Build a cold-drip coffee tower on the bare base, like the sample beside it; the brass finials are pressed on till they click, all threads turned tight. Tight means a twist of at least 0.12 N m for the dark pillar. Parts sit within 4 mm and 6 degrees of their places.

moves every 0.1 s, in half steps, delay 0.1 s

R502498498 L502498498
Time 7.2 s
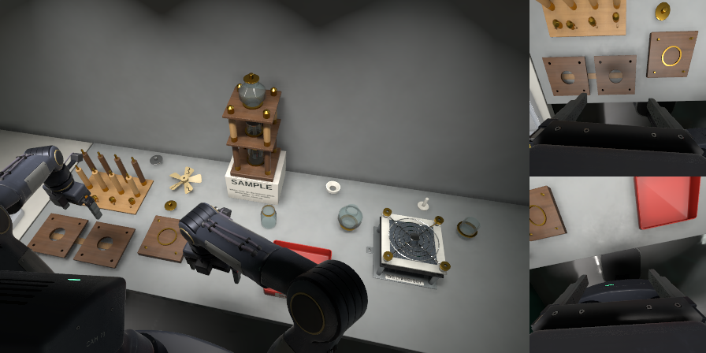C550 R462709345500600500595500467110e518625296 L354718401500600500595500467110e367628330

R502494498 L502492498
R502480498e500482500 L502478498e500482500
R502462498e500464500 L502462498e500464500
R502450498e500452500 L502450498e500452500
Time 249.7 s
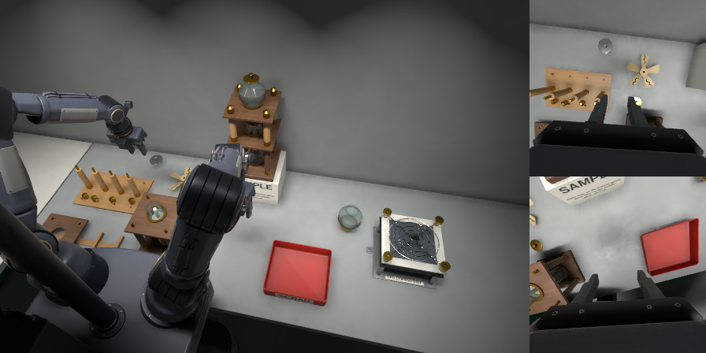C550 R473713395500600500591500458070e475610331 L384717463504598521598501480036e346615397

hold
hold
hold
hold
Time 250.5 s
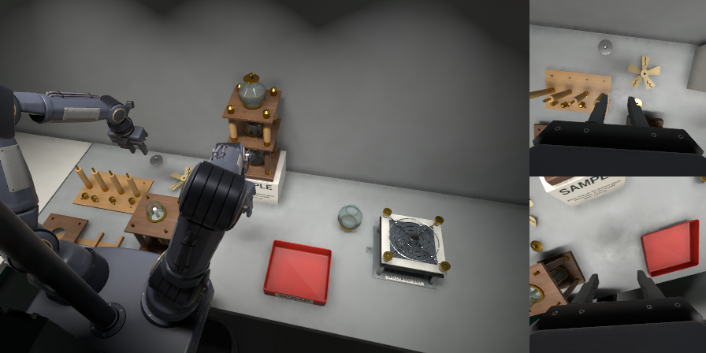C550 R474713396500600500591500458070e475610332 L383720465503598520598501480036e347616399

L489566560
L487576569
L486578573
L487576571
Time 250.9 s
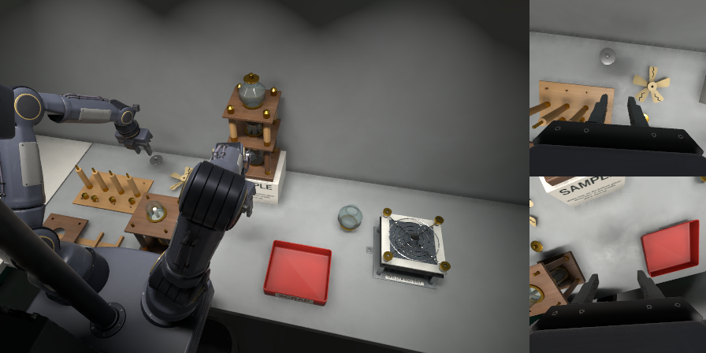C550 R474713396500600500591500458070e475610332 L381733478503598520598501480036e350625411

L485578571
L487576571
L487576571
L490568564
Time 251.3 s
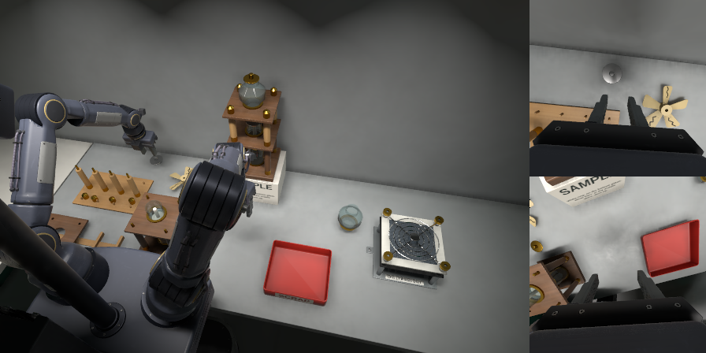C550 R474713396500600500591500458070e475610332 L379750493503598520598501480036e352640425

L490558556
L492542539
L495526524500500498500
L498510511
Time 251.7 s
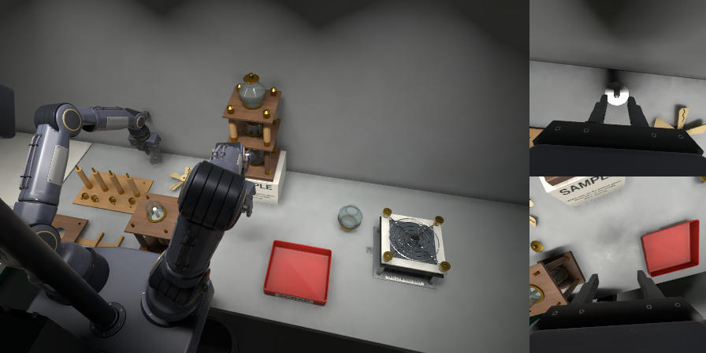C550 R474713396500600500591500458070e475610331 L377761503503598520598500480036e353655433

hold
hold
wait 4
L500496498
hold
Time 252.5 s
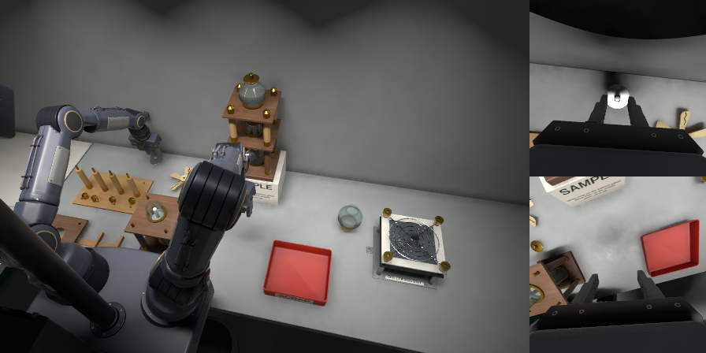C550 R474713396500600500591500458070e475610332 L377762504504598519598500480036e353657434

hold
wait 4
L499516496
L497532497502500502500
L497538497
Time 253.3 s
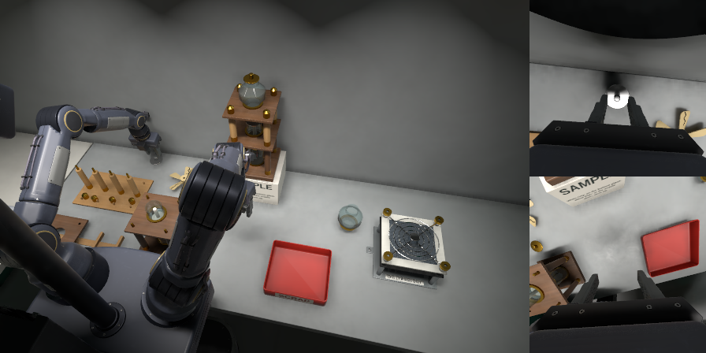C550 R474713396500600500591500458070e475610332 L377763504504598519598500480036e353658434

L499528496
L500514498
L500504498
hold
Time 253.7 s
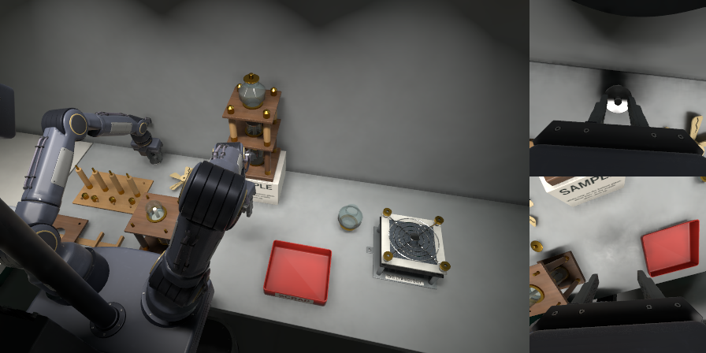C550 R474713396500600500591500458070e475610332 L376769504503598520598501480036e354661435

L500498498500500500464
L500498498
hold
hold
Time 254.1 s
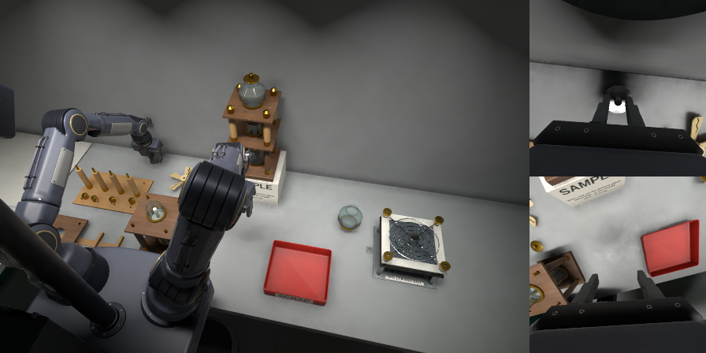C550 R474713396500600500591500458070e475610332 L376769504503598520598501480020e354661435

hold
hold
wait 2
L500478498
L501454496
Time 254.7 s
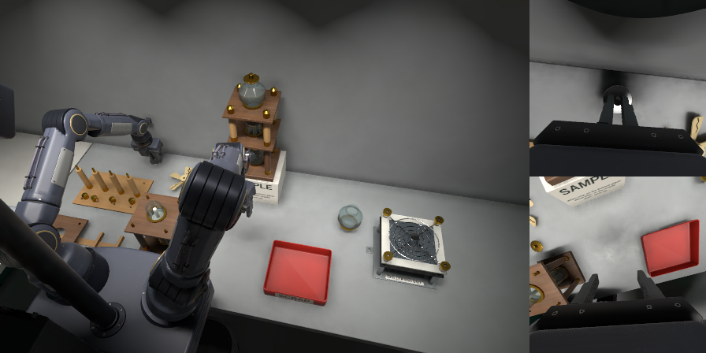C550 R474713396500600500591500458070e475610332 L376769504503598520598501480013e354661435

L507424484500508500500
L511406467498516500500
L519398449498526500500
L524406433498534500500
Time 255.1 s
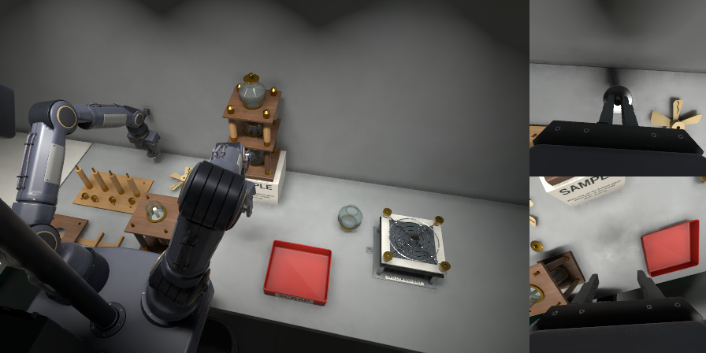C550 R474713396500600500591500458070e475610332 L378753500505598520596501473013e352651431

L527412426498538500500
L529412426500538500500
L526418431500536500500
L523428439500532500500
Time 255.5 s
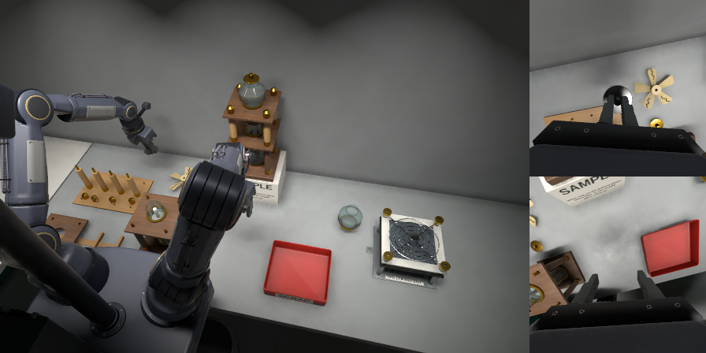C550 R474713396500600500591500458070e475610332 L384735485510598518586501449013e347634420

L517448455498522500500
L512464471500514500500
L505484485500508500500
hold
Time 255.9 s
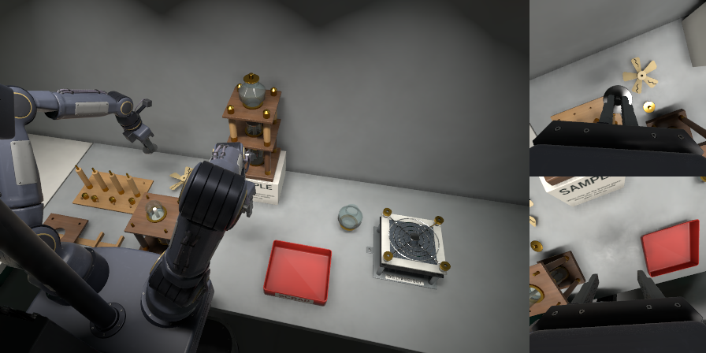C550 R474713396500600500591500458070e475610332 L388725477512598516577501437013e344626413

hold
hold
L498498498
hold
hold
hold
L498498498
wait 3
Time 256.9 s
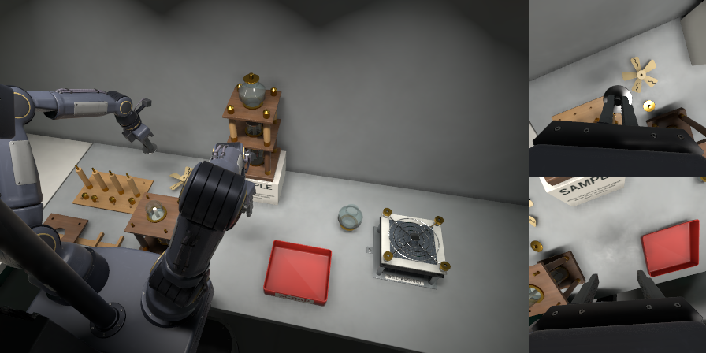C550 R474713396500600500591500458070e475610332 L387725477512598516577501436013e343626412

B496500500
B484498500
B467497500
B454495501
B449495501
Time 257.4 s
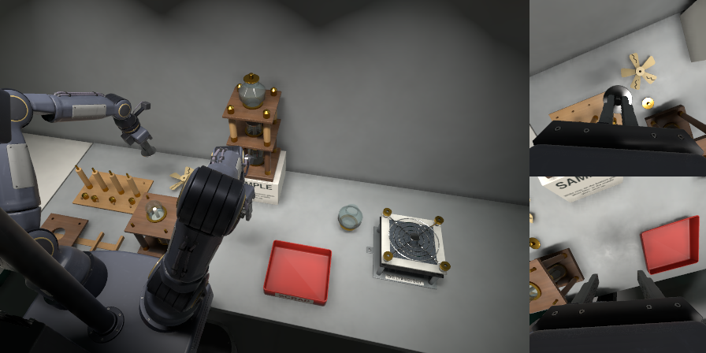C550 R473713391500600500591500458070e474610325 L387726472512598515577501436013e342626406

B452495501
B463497500
B481498500
hold
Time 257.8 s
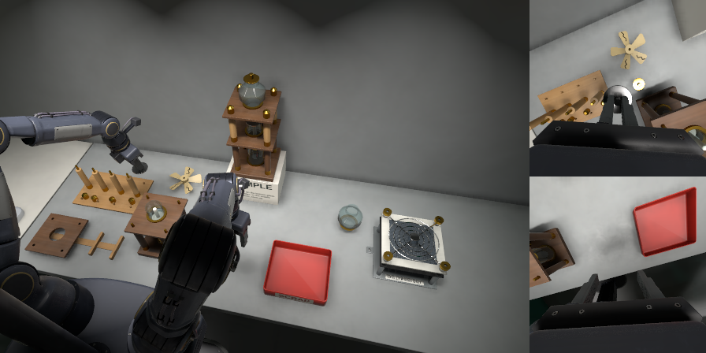C550 R470713370500600500591500459070e472610306 L384725451512598516577501437013e340626387

hold
L500502502
hold
hold
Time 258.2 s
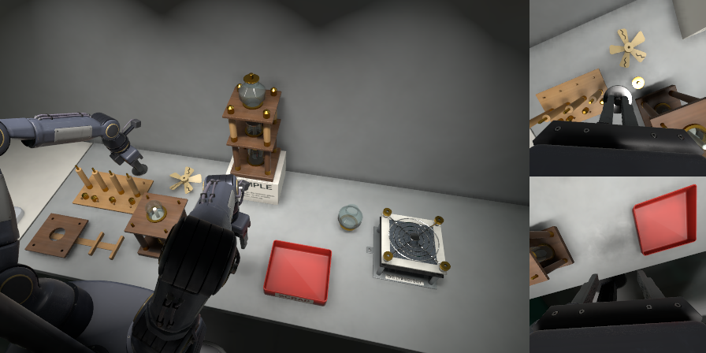C550 R470713371500600500591500459070e472610306 L384726451512598516577501436013e340626386

hold
hold
L506492482
L516484464
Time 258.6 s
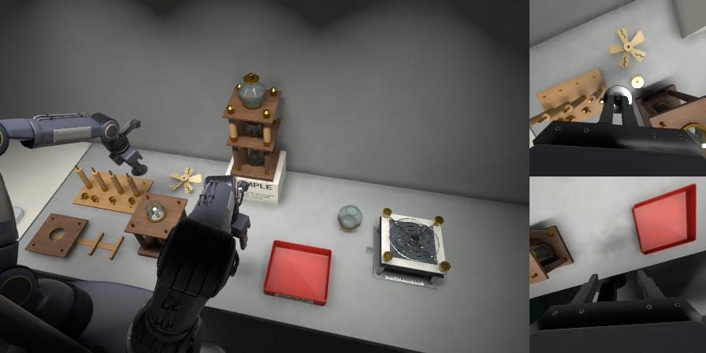C550 R470713370500600500591500459070e472610305 L384725451512598516577501436013e340626386

L531472436
L541464419
L545460408
L545462406
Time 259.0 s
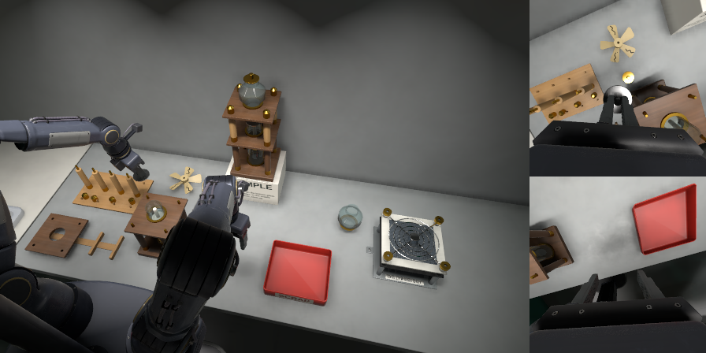C550 R470713370500600500591500459070e472610305 L390721439512598516577501437013e341620379

L546468404498500498500
L547474406
L545484410
L539492419
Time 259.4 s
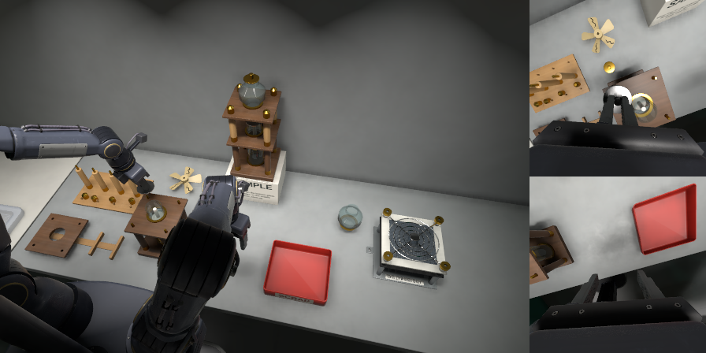C550 R470713370500600500591500459070e472610305 L400714420512598516577500437013e342614368

L527496439
L516498464
L506498482
hold
